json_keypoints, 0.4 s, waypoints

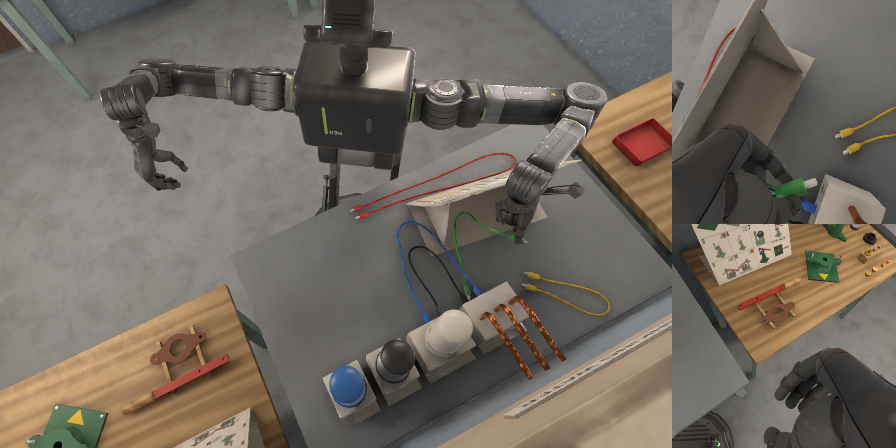R 275 -409 1203, -22 42 -88, 84 -38 -39, 28, tips 15 25 124, 21 69 125, 4 68 125, -12 69 122, -28 71 110. L 271 453 1090, 59 13 -80, 81 -5 59, 3, tips 15 -34 124, 16 -58 125, 7 -45 62, -11 -43 55, -22 -42 50. Base. Camera 740 132 2089, -40 -13 -91, -17 98 -6
{"right": {"points": [301.6, -459.1, 1308.8, 255.3, -399.4, 1212.5, 295.5, -417.7, 1193.8], "thumb": [14.6, 25.3, 124.4], "index": [20.8, 68.5, 125.2], "middle": [3.7, 68.0, 125.3], "ring": [-12.5, 69.1, 121.7], "little": [-28.0, 70.9, 109.5]}, "left": {"points": [200.7, 437.5, 1185.8, 280.8, 452.0, 1096.8, 262.1, 453.1, 1083.2], "thumb": [15.4, -33.7, 123.7], "index": [15.8, -58.3, 125.1], "middle": [6.7, -45.5, 62.5], "ring": [-10.6, -43.3, 55.2], "little": [-22.0, -42.0, 50.2]}, "base": [0.0, 0.0, 0.000]}

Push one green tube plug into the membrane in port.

{"right": {"points": [301.3, -458.6, 1309.1, 254.3, -398.9, 1213.1, 295.3, -417.6, 1193.9], "thumb": [14.7, 24.4, 124.1], "index": [20.8, 68.9, 125.2], "middle": [3.7, 68.0, 125.4], "ring": [-12.4, 69.2, 121.6], "little": [-28.0, 71.1, 109.5]}, "left": {"points": [254.8, 378.4, 1197.7, 332.4, 378.6, 1105.7, 316.4, 382.4, 1094.4], "thumb": [20.3, -52.6, 116.7], "index": [18.8, -40.3, 117.1], "middle": [6.6, -44.3, 61.7], "ring": [-9.9, -43.1, 55.0], "little": [-21.5, -41.9, 49.8]}, "base": [0.1, 0.0, 0.000]}
